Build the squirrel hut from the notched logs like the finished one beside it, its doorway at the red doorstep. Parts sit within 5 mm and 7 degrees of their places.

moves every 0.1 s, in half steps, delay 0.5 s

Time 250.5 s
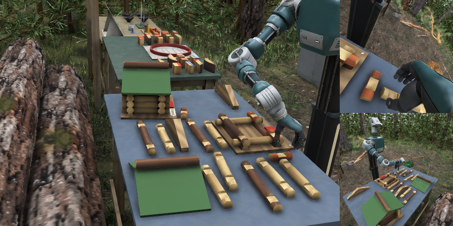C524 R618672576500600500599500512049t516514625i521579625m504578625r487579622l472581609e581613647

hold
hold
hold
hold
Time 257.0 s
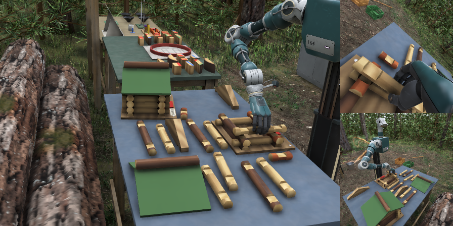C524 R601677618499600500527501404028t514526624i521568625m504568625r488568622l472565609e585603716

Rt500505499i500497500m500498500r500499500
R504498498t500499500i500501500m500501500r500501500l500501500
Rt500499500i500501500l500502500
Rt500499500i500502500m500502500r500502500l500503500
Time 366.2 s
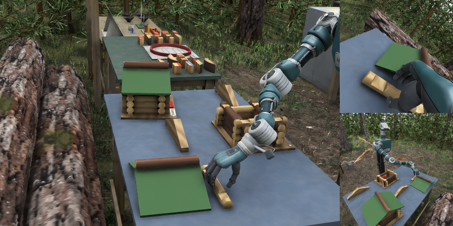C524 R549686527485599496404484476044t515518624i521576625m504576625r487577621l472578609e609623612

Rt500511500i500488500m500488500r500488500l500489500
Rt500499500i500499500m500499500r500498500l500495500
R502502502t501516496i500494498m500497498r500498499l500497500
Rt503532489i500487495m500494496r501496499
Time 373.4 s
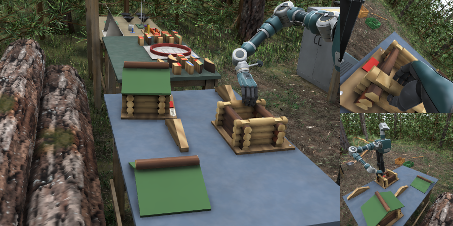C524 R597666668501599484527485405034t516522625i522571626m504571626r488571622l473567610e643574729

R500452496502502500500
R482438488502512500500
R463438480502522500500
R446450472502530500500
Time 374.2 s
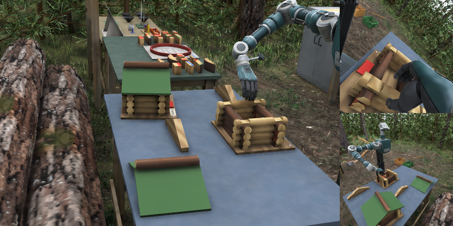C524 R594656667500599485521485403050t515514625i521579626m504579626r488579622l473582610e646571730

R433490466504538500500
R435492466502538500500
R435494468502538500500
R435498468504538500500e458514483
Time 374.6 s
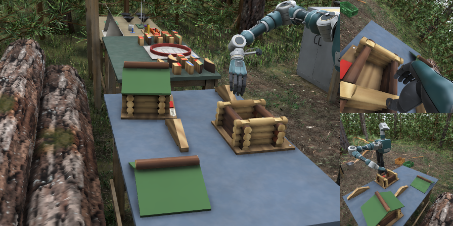C524 R580649661498599488495488401050t515514625i521579626m504579626r488579622l473582610e644572729

R433500466504538500500e451508478
R433502466504538500500e453514476
R435506468504540498500e450516472
R437510468502540498500
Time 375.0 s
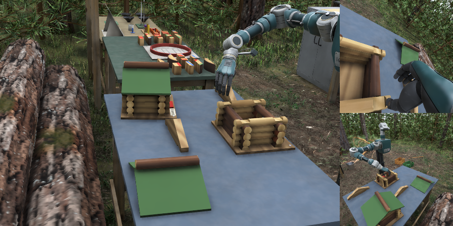C524 R566648654496600491468490406050t515514625i521579626m504579626r488579622l473582610e637576727

R433510466502538500500
R435514468502538498500
R434516468504538498500
R434520468504538498500
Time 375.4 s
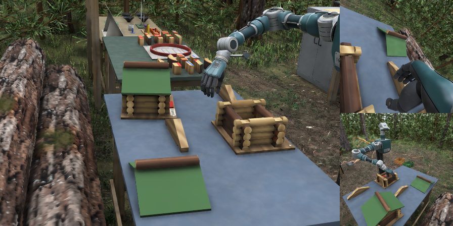C524 R551648648495600495444493418050t515514625i521579626m504579626r488579622l473582610e627579722

R435526468502540498500
R435534468502540498500
R438540470502536498500
R446550472502532498500
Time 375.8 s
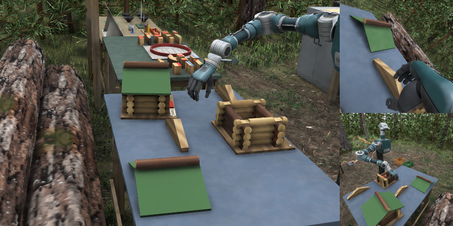C524 R536651642496600498423495436050t515514625i521579626m504579626r488579622l473582610e616583714

R455556479500528498500
R472556487500518500500e476526453
R487548494500510500500
R498526496
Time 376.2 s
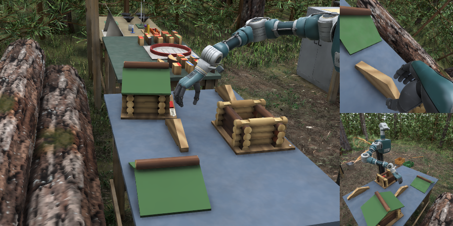C524 R522657635498600500408498460050t515514625i521579626m504579626r488579622l473582610e604588703

R504510498
hold
hold
R504514500
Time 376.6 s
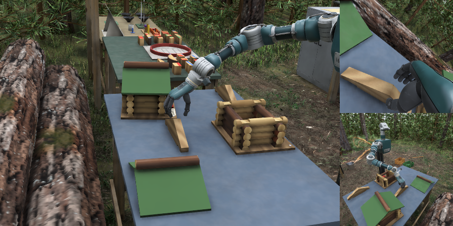C524 R513669631500600500403500476050t515514625i521579626m504579626r488579622l473582610e597595690

R504532500502500500500
R504538500
R502532500
R502524498
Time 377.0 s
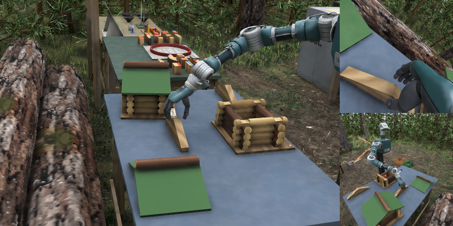C524 R513671631500600500403500477050t515514625i521579626m504579626r488579622l473582610e597596689

R502518500t500503500i500497500m500496500r500497500l500499500
R504512500t500509500i500491500m500490500r500492500l500494500
R504506500t500512500i500487500m500487500r500488500l500490500
Rt499512500i500487500m500487500r500488500l500490500
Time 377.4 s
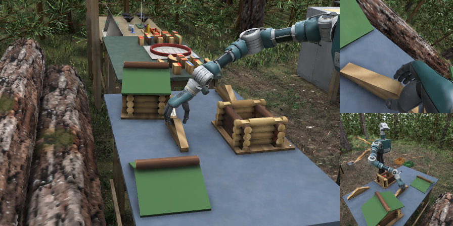C524 R513677631500600501403500477050t515514625i521579626m504579626r488579622l473582610e597599687

Rt499511499i500493499m500493499r500489500l500491499
Rt500504499m500497499r500497500l500490500
R504500498t502516495i500493497m500496497r500498499
Rt503527491i499488496m500494497r500496498
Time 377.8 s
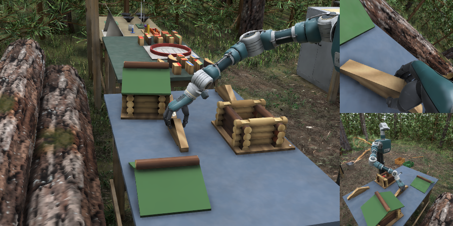C524 R513681632500600501403500477039t516519625i521574626m504573626r488574622l473578610e597601686

Rt503530490i499487496m500493497l500498499
Rt502530490i499485496m501492497r500497499l500497499
Rt502529490
R502494500l500498500
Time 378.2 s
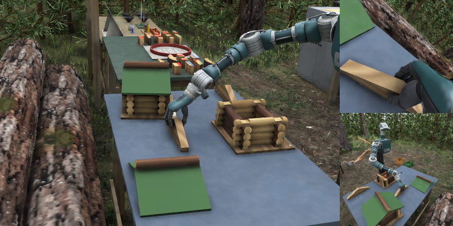C524 R513681631500600501403500477029t515523625i521566625m504567626r488566622l473566609e597601685

R504474500
R506450497
R510422497
R518406496e504458530
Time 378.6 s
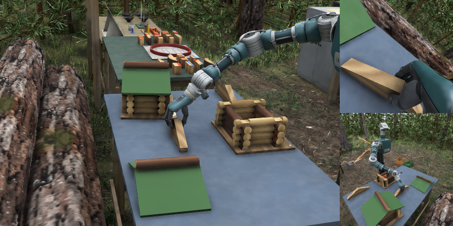C524 R513681631500600501403500477027t516525624i521566625m504566625r487566622l472565609e597601685

R529394492e506452535
R541394489t499528490l501498499e510458535
R553402487e514464534
R561410484e519464536
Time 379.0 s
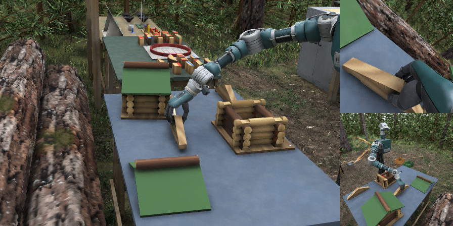C524 R513675631500600501403500477026t517525624i521567626m504566625r487566621l472564609e597599687

R566428484e516472528
R566446484l501500500e515478524
R559472485
R547492488
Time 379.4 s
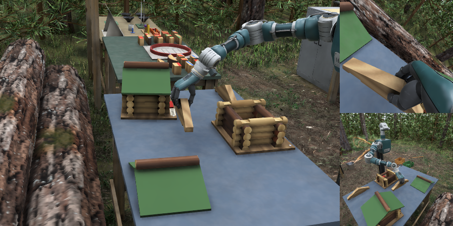C524 R520654630499600501403499477026t517525624i521567626m504566625r487566621l473564609e599591695

R527502493
R512500497
hold
Rt498528491i500483495r501497499l499500500
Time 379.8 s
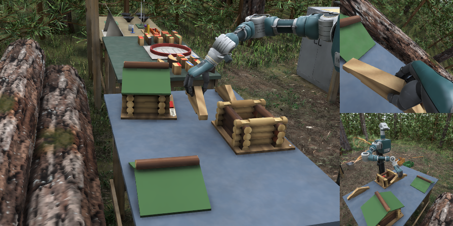C524 R533640627499600501403499477026t517525624i521567626m504566625r487566621l473564609e602584701

B499500500
B492500500
B478500500
B462499500
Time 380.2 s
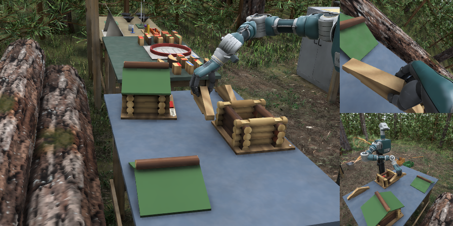C524 R537641626500600501403500477026t517525624i521567626m504566625r487566621l474565609e604584703

B450499499
R510492501498500502500 B443499499
B443500499
B447500500
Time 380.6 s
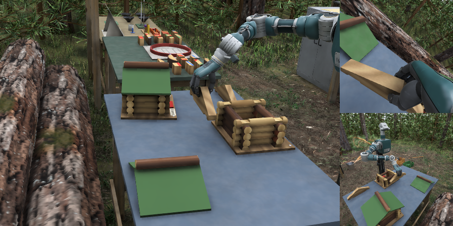C524 R539641626500600501403500477027t515525624i521566626m504566625r488566621l473565609e605584703

B457500500
B470499500
B486499500
hold
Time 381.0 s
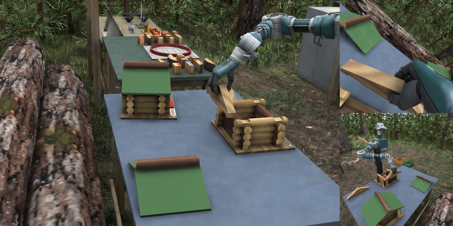C524 R560640632499600500403499477027t515525625i521566626m504566625r488566621l473566609e624584709

Rt500529490i499485495m500493498r500497499l501498500
hold
hold
hold
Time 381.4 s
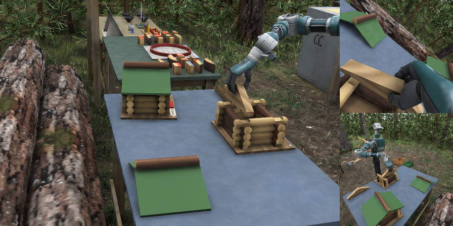C524 R577640636499600500403499477027t515525625i521566626m504566625r488566621l473566609e642584713

hold
hold
hold
hold
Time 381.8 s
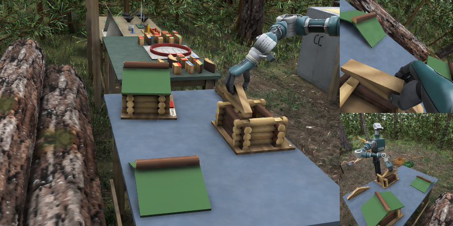C524 R575641636500600500403500477027t515525624i521566626m504566626r488566621l473565609e642584713

hold
R502508498500498500500
R502522498500496498500
R502534500500494498500
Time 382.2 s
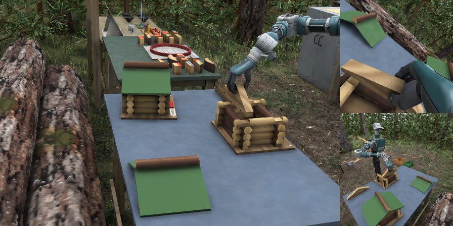C524 R576640636499600500403499477027t515525624i521566626m504566626r488566621l473565609e642584714

R502538498498496498500
R502532498
R504522498
R504514498
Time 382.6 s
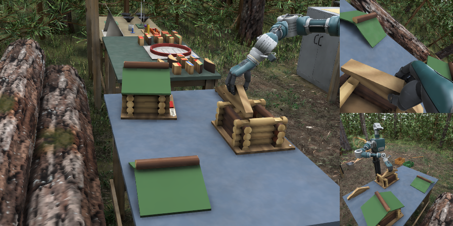C524 R576642636500600500403500476027t515525624i521566626m504566626r488566621l473565609e642585714

R504510498
R502506500
R502504500t500522493i500488496m500495498r500498499l499499500
Rt500508498i500496499m500498499r500499500l500499500
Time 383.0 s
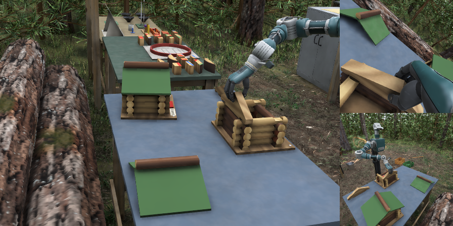C524 R575650636501600499403501474027t515525624i521566626m504566626r488566621l473565609e643587713

R504498498t500499500i500501500m500501500r500501500l500501500
Rt500499500i500501500m500501500r500501500l500502500
Rt500499500i500502500m500502500r500502500l500503500
Rt500498500i500502500m500503500r500503500l500503500
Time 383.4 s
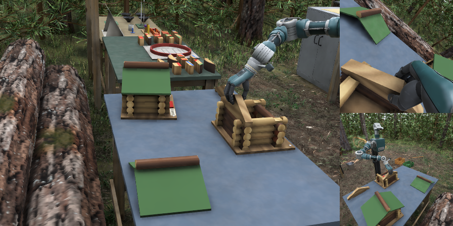C524 R575652636501600499403501474027t515525624i521566626m504566626r488566621l473565609e643589713

Rt500495500i500506500m500505500r500506500l500507500
Rt499491500i500510500m500510500r500511500l500513500
Rt499494500r500509500
hold
Ri500501500
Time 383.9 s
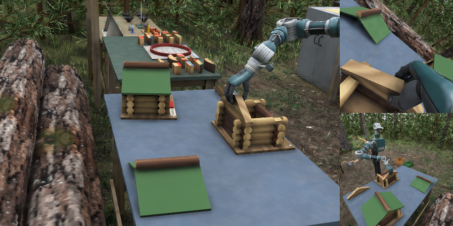C524 R576652636501600499403501474031t516522625i521568626m504568626r487567621l473567609e643589713

hold
Rl499500500e502508500
Re508528499
Re512540499
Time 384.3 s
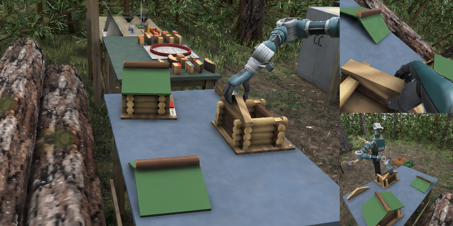C524 R576652636501600499403501474047t515515625i521577626m504577626r487577622l473579610e643589713

Re514542498
R502498498e514542496
Re513544494
Re515546492
Re515546490
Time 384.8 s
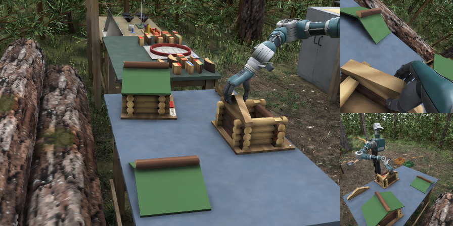C524 R576652636501600499403501474049t515515625i521578626m504579626r487579621l472581609e643591713

Re515544488
hold
hold
hold
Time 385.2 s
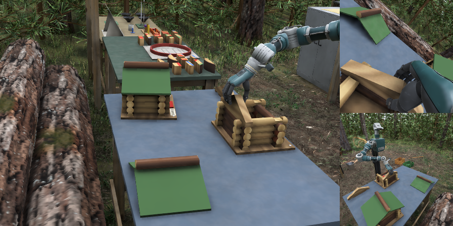C524 R575652636501600499403501474049t515515625i521578626m504579626r487579621l472581609e646600712

hold
R502476500i500501500r500501500l500501500
R504452500
R504428500
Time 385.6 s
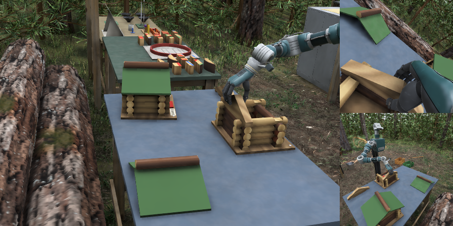C524 R576652636501600499403501474049t515515625i521578626m504579626r487579621l472581609e649608710

R505422505
R505436538
R509464573502500500500
R512488597
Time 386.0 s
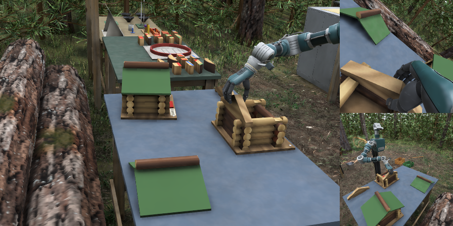C524 R575649636501600499403501474049t515515625i521579626m504579626r487579621l472581609e649608710

R513500603
R511506603500502500500
R509508602
R509510604
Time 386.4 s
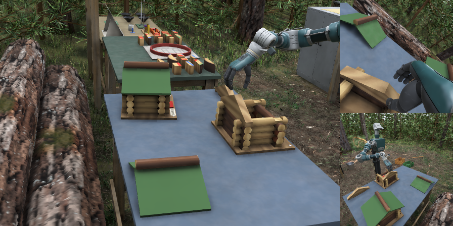C524 R576635641501600499403501474050t515515625i521579626m504579626r487580621l472582609e648602712

R511514603
R511516603500502502500
R511516603
R511518603502502500500
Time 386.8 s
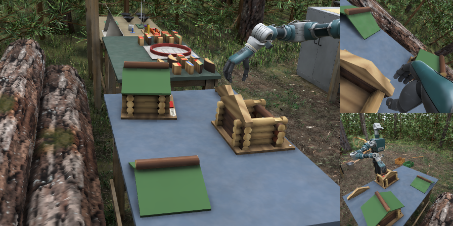C524 R578636664501600499403501475050t515515625i521579626m504579626r487580621l472582609e660594726

R511520601
R510524599
R511526601500502502500
R510528599
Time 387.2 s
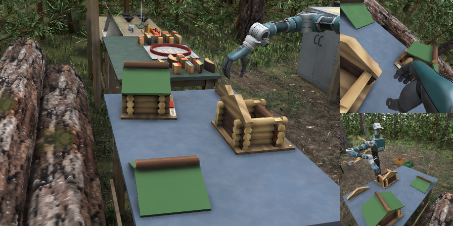C524 R580639686500600499403500475050t515515625i521579626m504579626r487580621l472582609e672583735

R510532599
R510538596502502500500
R510542594
R509550588
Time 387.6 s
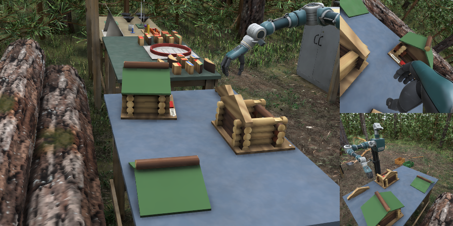C524 R581643708500600500403500476050t515515625i521579626m504579626r487580621l472582609e679573739

R508556580
R508560564
R506558546
R505554526
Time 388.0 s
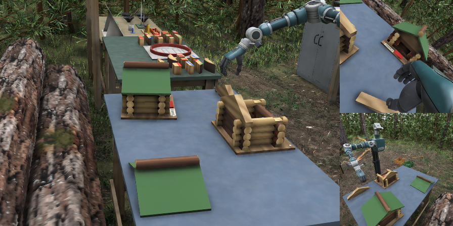C524 R583651729500600501403500478050t515515625i521579626m504579626r487580621l472582609e682570739

R503544512
R502526504
hold
hold
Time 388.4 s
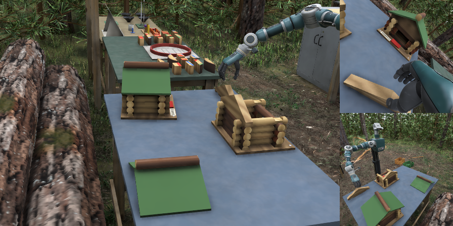C524 R584663746500600500403500478050t515515625i521579626m504579626r487580621l472582609e679576739

hold
R504496498500502502500
R502498498
R502512498
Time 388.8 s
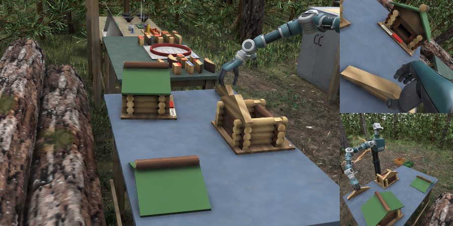C524 R584671749500600501403500477050t515515625i521579626m504579626r487580621l472582609e677583737

R500526496
R500532498
R500530498
R502524498
R504518498t500503500i500497500m500496500r500497500l500498500
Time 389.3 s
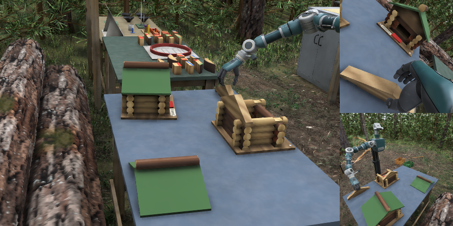C524 R584671749499600501402499478050t515515625i521579626m504579626r487580621l472582609e677583737

R504510498t500509500i500491500m500491500r500492500l500493500
R504506498t500512500i500487500m500487500r500488500l500489500
R502500498t500512500i500487500m500487500r500488500l500489500
Rt500511500i500493500m500494500r500489500l500489500
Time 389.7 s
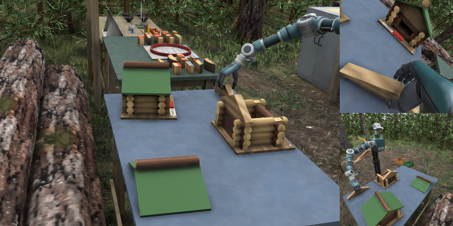C524 R584677749499600501402499478050t515515625i521579626m504579626r487580621l472582609e675588736

Rt501504499i500497499m500498499r500494500l500492500
Rt502517495i500493497m500496497r500498499
Rt503528490i499488496m501494497r501496499l500498499
Rt503531489i499487496m501493497l501498499
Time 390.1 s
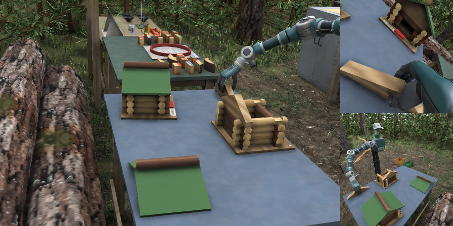C524 R584681749499600501402499478034t515522625i521571626m504571626r487573622l472575609e675590735

Rt502531489i499484495m500491497r500497499
Rt501529490m500491497r500496499l501499500
hold
hold
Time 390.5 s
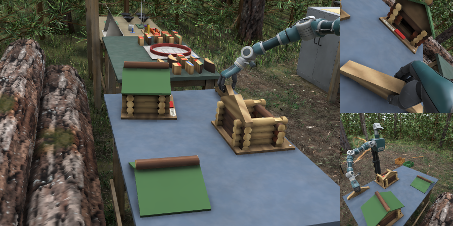C524 R584680749499600501402499478028t515523625i521566625m504566626r487566622l472565610e675591735

hold
R504494498
hold
hold
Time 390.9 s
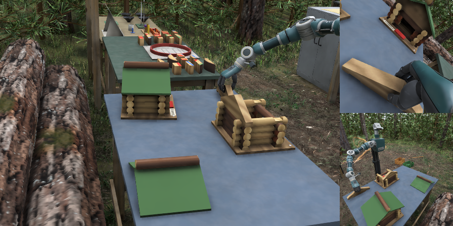C524 R584681749499600501402499478026t516525625i521567625m504566625r487566622l473565609e675591735

R502496498500500502500
hold
R504484498t500529489r501496499l499499500
R503462494
R506438487
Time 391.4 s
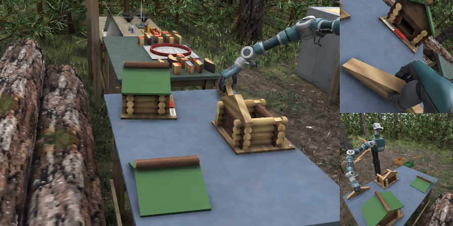C524 R584681749499600501402499478026t516525625i521567625m504566625r487566622l473565609e675590735

R509420475
R513410460t499529490l501498500
R517410443
R522416431
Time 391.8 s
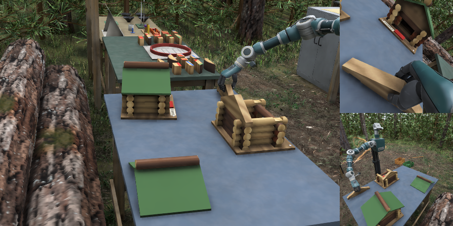C524 R584679749499600501402499478026t516525624i521567625m504566625r488566622l472565609e675590735

R524426420e525444505
R525434412500500498500e527454503
R527442408e518460500
R528450406e512460497
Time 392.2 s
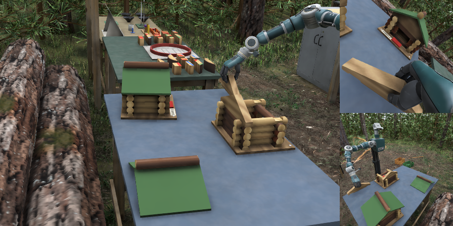C524 R585663743498600501402498478026t516525624i521567625m504566625r488565622l472564609e680576739

R528458402t498529490
R529462398
R529466398
R531472395
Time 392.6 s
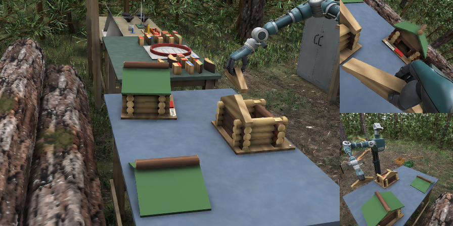C524 R590648726499600501402499478026t516525624i521567625m504566625r488565622l472564610e686562740

R531478395
R529482394
R529486394
R531490393
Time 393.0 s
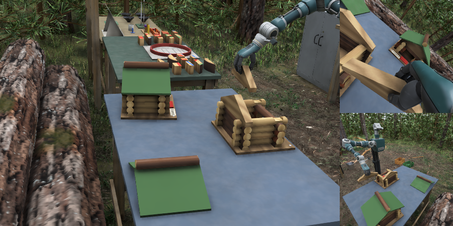C524 R596640705499600502402499478026t516525624i521566625m504566625r488565622l472564610e688555739

R531496395500498500500
R531502395
R529508398
R526516404t497529490m501492498r500495498
